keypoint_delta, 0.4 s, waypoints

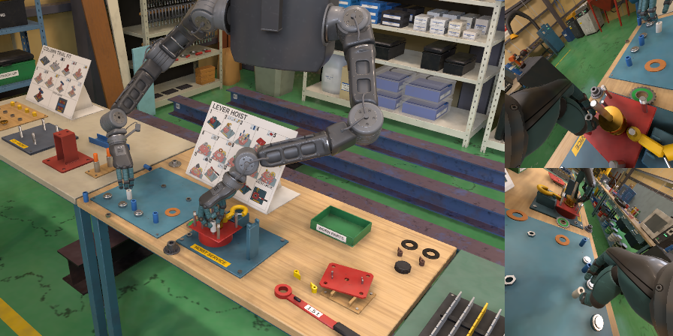R -417 881 1559, 1 100 0, 36 -1 -93, 28, tips 15 25 124, 21 68 125, 4 69 125, -12 69 122. L -101 859 1289, 2 100 1, 94 -3 34, 9, tips 15 -34 124, 24 -57 126, 6 -58 125, -10 -43 56. Base. Camera 947, 1 46 89, 100 -2 0

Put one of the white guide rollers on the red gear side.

R500500500498500505501500497t500499500i500500500m500500499r500500500 L500511501492501497509501503t502486495i499508497m500506497r500501500 B500500500
